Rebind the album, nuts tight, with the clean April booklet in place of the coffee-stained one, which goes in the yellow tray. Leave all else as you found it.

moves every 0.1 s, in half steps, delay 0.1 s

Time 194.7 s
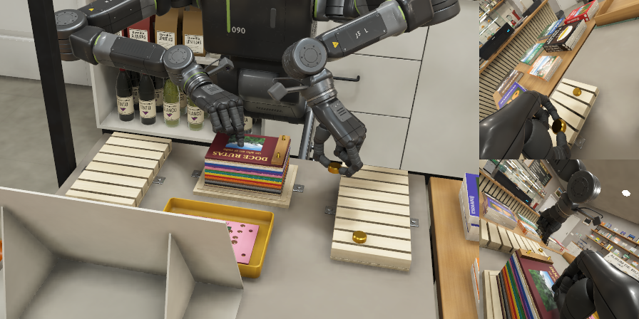C533 R505662519533583455550444434000t521544580i517546624m506543574r490540566l477539560e404633588 L548659491500600499426500567011t517471606i518436608m506455562r490458556l478458551e597591544

Ri501490495 L404498556e427492485
Ri500490495 L410502553e426496487
L433508538e442500490
Ri495492496 L464516522
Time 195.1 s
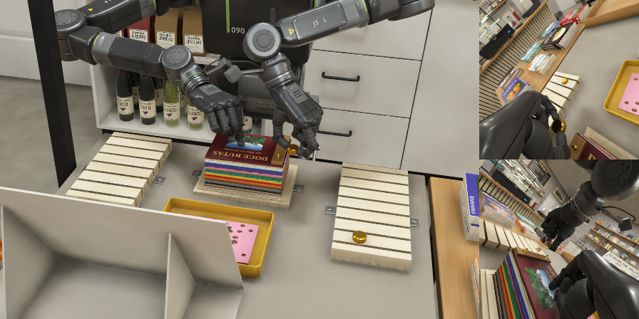C533 R504662518533583455549444433000t521544580i523546624m506543574r490540566l477539560e404633589 L529657502500600499426501567011t517471606i518436608m506455562r490458556l478458551e583588541

Ri502489495 L487518507
Ri501490496
hold
hold
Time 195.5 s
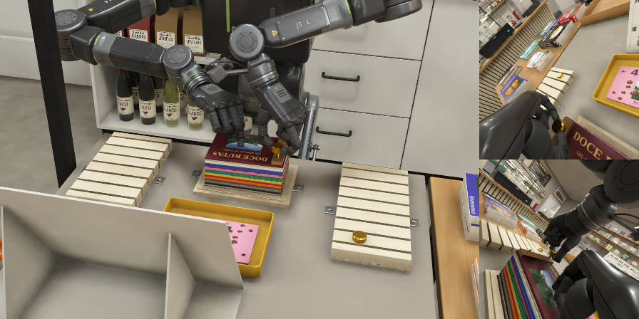C533 R504662519534583455549444434000t521544580i517550625m506543574r490540566l477539560e404633589 L524659505500600500426500567011t517471606i518436608m506455562r490458556l478458551e578590540

Ri501489496
hold
Ri502486494
R501542494i503486494 L503502495
Ri503485494
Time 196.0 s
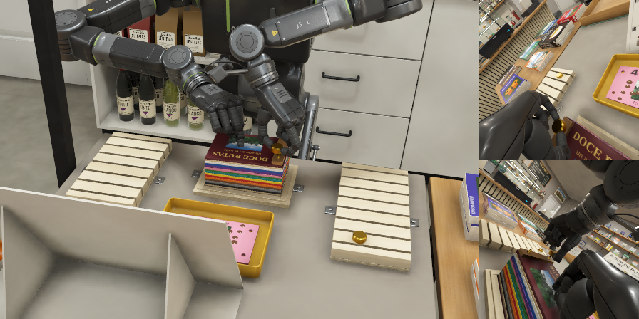C533 R504662519534583455549444434000t521544580i517550625m506543574r490540566l477539560e404633589 L524659505500600500426500567011t517471606i518436608m506455562r490458556l478458551e578590540

R500544496
Ri501485493
Ri503486494
Ri503485494
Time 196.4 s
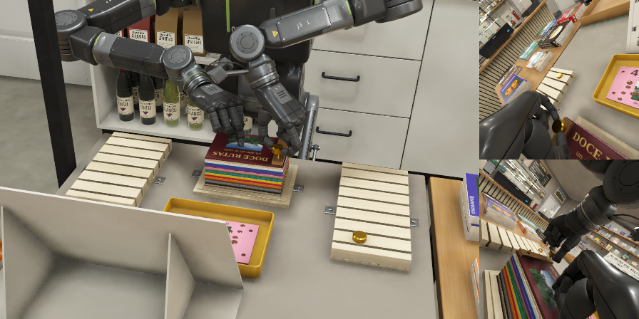C533 R505662519534583455549444434000t521544580i517549625m506543574r490540566l477539560e404633589 L524659505500600500426500567011t517471606i518436608m506455562r490458556l478458551e579590540

L500504496
Ri504484493 L501508498
Ri503485494 L501512498
L501512498
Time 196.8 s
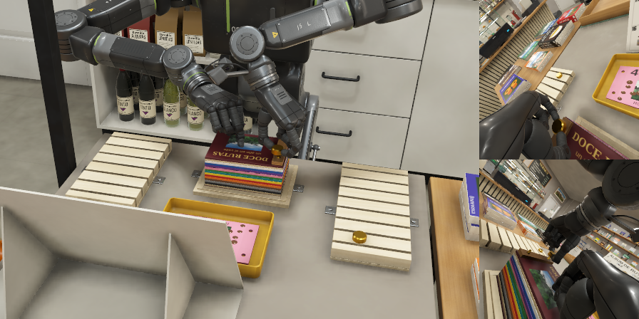C533 R505662519534583455549444434000t521544580i517549625m506543574r490540566l477539560e404633589 L524660505500600500426500567011t517471606i518436608m506455562r490458556l478458551e578590540

Ri504485493 L501510498
Ri503485494 L501512498
Ri504485493 Lt501489496i502512495r500499499
Ri504484493
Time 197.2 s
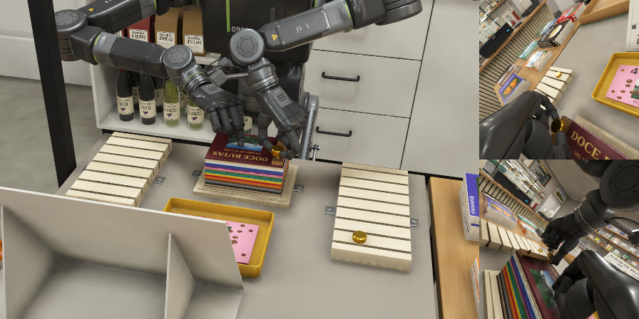C533 R505662519533583455549444434000t521544580i517549625m506543574r490540566l477539560e404633589 L524661505500600499426500567010t518470605i518437607m506455562r490458556l478458551e578591540

hold
L501508498
hold
L502508496503508499500
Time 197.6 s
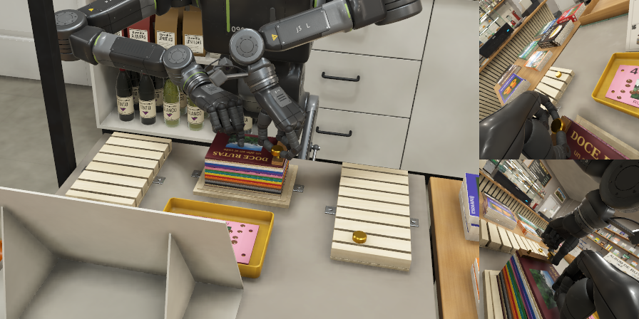C533 R505662519533583455549444434000t521544580i517549625m506543574r490540566l477539560e404633589 L524661505500600499426500567009t518470606i519437607m506455562r490457556l478458551e578591540

Ri504484492 L502508496503544499500
L503508495500582500500e565494513
Ri504483492 L505508496500604500500e593496521
L505508496502608501500e600508524
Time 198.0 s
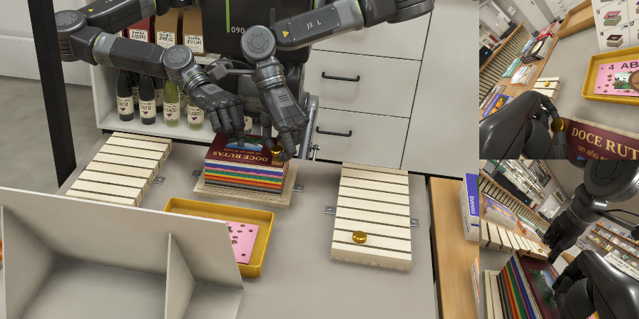C533 R505662519534582454549443434000t521544580i517550625m506543574r490540566l477539560e404634589 L524661505500600499454501589009t518470606i519437607m506455562r490457556l478458551e584590541

L505506496503608499500e598514528
Ri505482492 L502504496500608500500
L500500496499606502500
Ri506480491 L500500496499602502500e564516528
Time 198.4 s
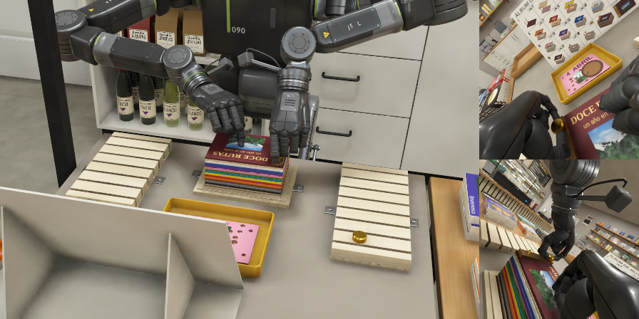C533 R505662519534582454549443434000t521544580i517549625m506543574r490540566l477539560e404634589 L525662504501600500526500596009t518470606i519437608m506455562r490457556l478458551e603592546

Ri505482492 L498500495499592502500
Ri505482492 L497498496499582502500
L497498496501570503500t501492496i501509496
L497498496500544500500t500498499i500503499e507514499
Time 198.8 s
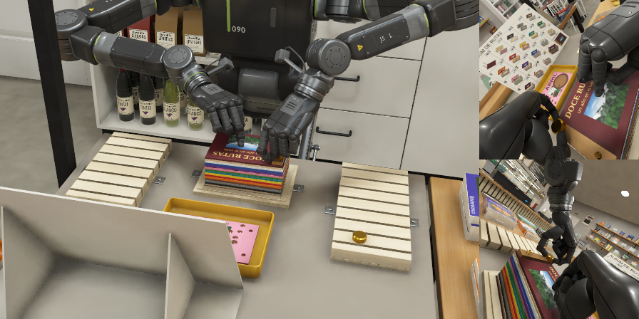C533 R505662519533583455549444434000t521544580i517548625m506543574r490540566l477539560e404633589 L525663504500600500573500569010t518470607i519437608m506455562r490457556l478458551e613596550

L499498497500520500500t500501500i500499500
L499498497500504500500i500499500
Lt499502499i500498499
Lt499502500i500498500
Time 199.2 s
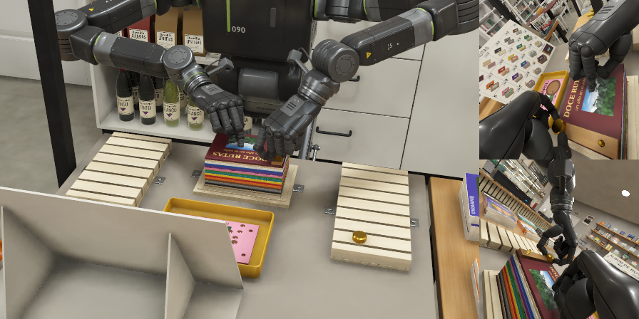C533 R505662519533583455549444434000t521544580i517548624m506543574r490540566l477539560e404633589 L524662504499600500585501553012t518472608i518435608m506455562r490457556l478458551e614598550

Lt499505499i500494500m500501502r500501502l500501501
Lt499505499i499495500m500501506r500502504l500501503
Lt499503499i499497500r500501503l500501503
Lt499500500m500500506r500501506l501501505
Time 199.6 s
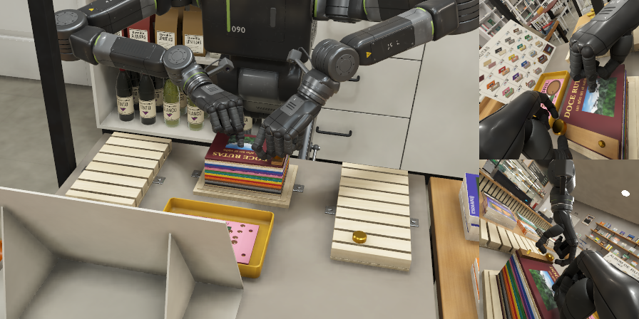C533 R505662519533583455549444434000t521544580i517548624m506543574r490540566l477539560e404633589 L524662504499600500585501553020t517478606i518430608m506456566r490459559l478459553e614598550

Lt500499500m500500506
Ri504484492 Lm500501505r500500504l500500503
L503502495r500500502l500500502
L510504480498500504500r500500502l500500502
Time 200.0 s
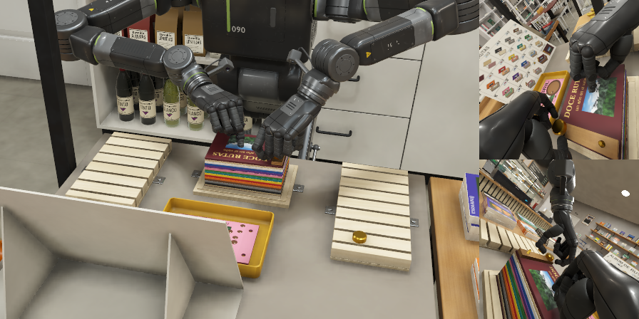C533 R505662519533583455549444434000t521544580i517548625m506543574r490540566l477539560e404633589 L524662504500600500585501553019t517477606i517429608m506456573r490459563l479460557e614598550

Ri505482491 L522504471497500505500m500500501
L531502484
L529502506499500502500l501501501
L504502522
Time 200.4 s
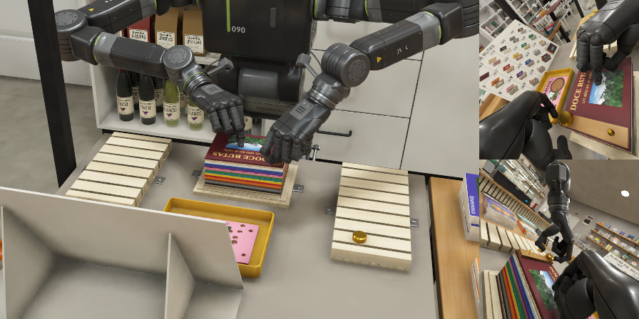C533 R505662519533583455549444434000t521544580i517548625m506543574r490540566l477539560e404633589 L529662501497600498585503553019t517477606i517429608m506457574r490459565l478460559e616600551

L479502532e497486501
L470500541e491482500
Ri505482491 L468500544e492486498
L457502514i501506498e471488483
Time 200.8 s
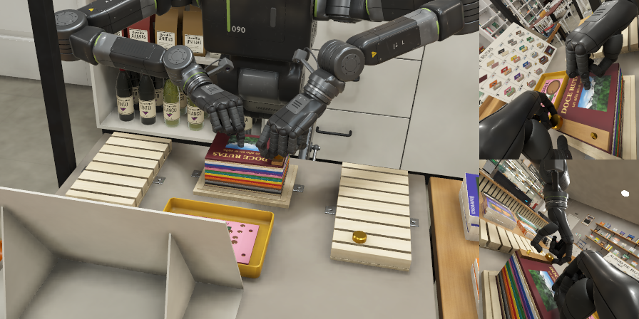C533 R505662519534583455549444434000t521544580i517548624m506543574r490540566l477539560e404633589 L526662507497600498585504553021t517477606i516426609m506457574r490459566l479461560e617599552

L449502476
L475500458i500501500
L511502456i500499500
L529500452
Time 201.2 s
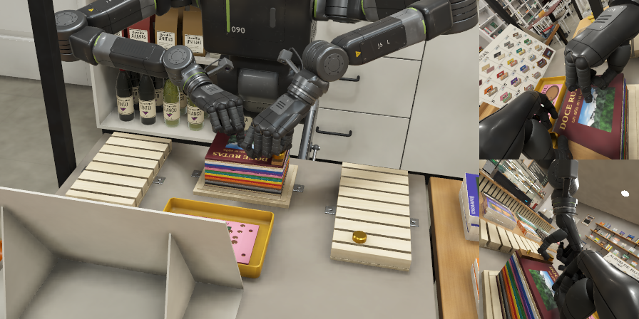C533 R505662519534582455549443434000t521544580i517548625m506543574r490540566l477539560e404633589 L519663505497600498585503553019t518477606i517431607m506457574r490459566l479461560e611598548

Ri505481491 L533500449t495498500
Ri505481492 L545502474t493496499
L547504509t492495497
L524502537t498498499e534492522
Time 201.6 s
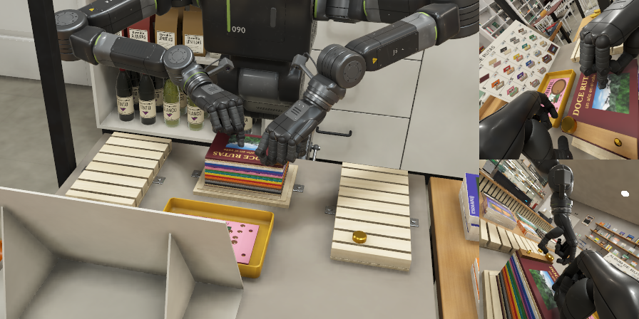C533 R505662519534583455549444434000t521544580i517548624m506543574r490540566l477539560e404633589 L527663499497600498585504553019t517477607i517430607m506457574r490459566l479461560e614600549

Ri505482492 L490498542t500500499
L473500544t502501500
L468502544
L457502514t500500501i501506499
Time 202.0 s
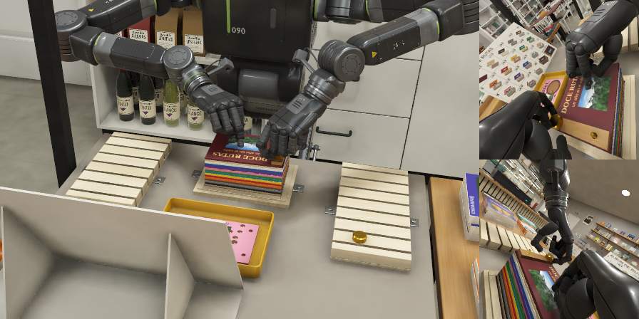C533 R505662519533583455549444434000t521544580i517546624m506543574r490540566l477539560e404633588 L526663507497600498585504553020t517476606i516425609m506457574r490459566l479461560e617599552

L448500478
L472502459i500501500
Ri505483492 L509502455
L529500452i500499500
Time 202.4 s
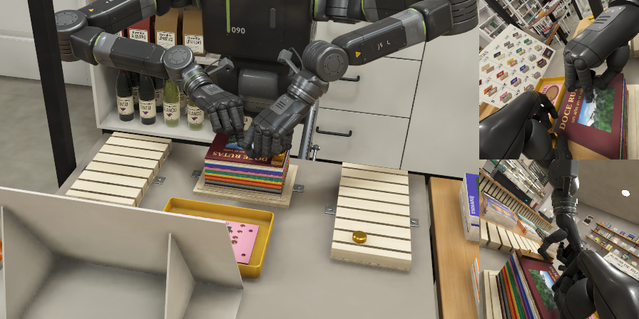C533 R505662519533583455549444434000t521544580i517547624m506543574r490540566l477539560e404633588 L519663505497600499585503553019t519477607i517430608m506457574r490459566l479461560e611598548

Ri504484492 L535500450e506510501
Ri504484493 L548502473t493497499e529504517
Ri504482492 L552504504t492495498
R499546497 L524504532t497498498
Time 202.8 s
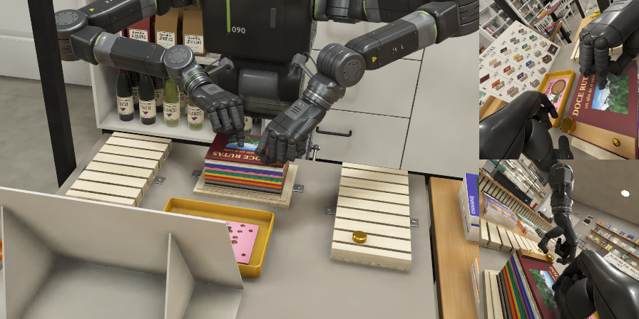C533 R505662519533583454549444434000t521544580i517548625m506543574r490540566l477539560e404633589 L525662499497600497585504553020t519478607i517430608m506457574r490459566l479461560e614600550

L489500539t499499500
R496544498i504484493 L474500543
Ri504485493 L469502543
L457500514t500501500i501506498
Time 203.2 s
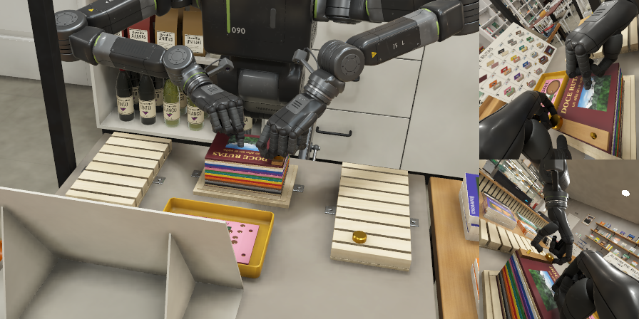C533 R505662519533583455549444434000t521544580i517547624m506543574r490540566l477539560e404633588 L526663506497600498585504553020t516476606i516425609m506457574r490459566l479461560e617599552

Ri504485493 L448500478
L475502458i500501500
L510504454e494504495
L527500451
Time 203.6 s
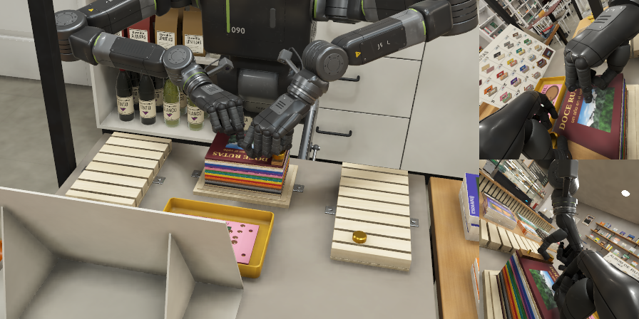C533 R505662519534583455549444434000t521544580i517548625m506543574r490540566l477539560e404633588 L519663505497600498585503553019t517477607i517431607m506457574r490459566l479461560e611598548

R499544497i504483492 L533500449i500499500
L548502473t493496499
Ri505481491 L552504504t492494498
R499546497i505481491 L525504535t497497499
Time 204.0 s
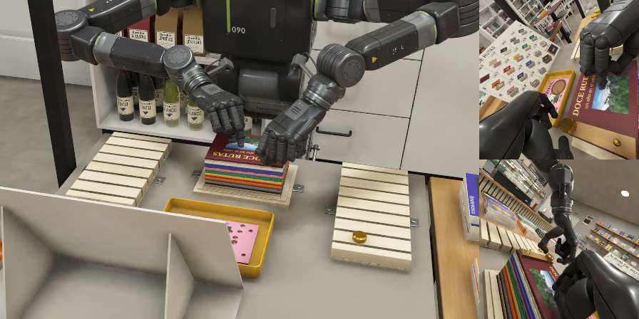C533 R505662519534583455549444434000t521544580i517549625m506543574r490540566l477539560e404634589 L527663499497600498585504553019t518477607i517430608m506457574r490459566l479461560e614600550

L490500542t499500500
R496544498 L474500543t500501500
Ri505482491 L467500542i501504499e492484498
L455500513i501506498e468480484
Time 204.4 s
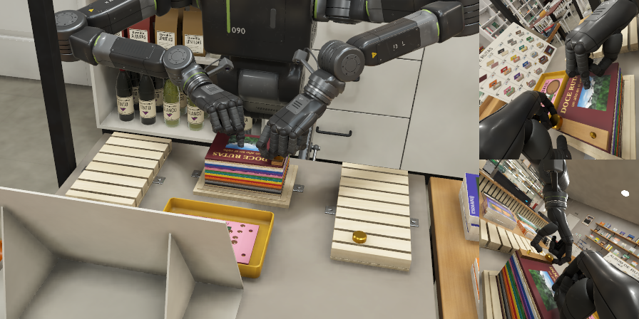C533 R505662519534583455549444434000t521544580i517548624m506543574r490540566l477539560e404634589 L526663506497600498585504553020t516476606i516424609m506457574r490459566l479461560e618600552

Ri505481491 L448500478i500504499
L475502458i500501500
L510502454
Ri505481491 L527502451i500499500
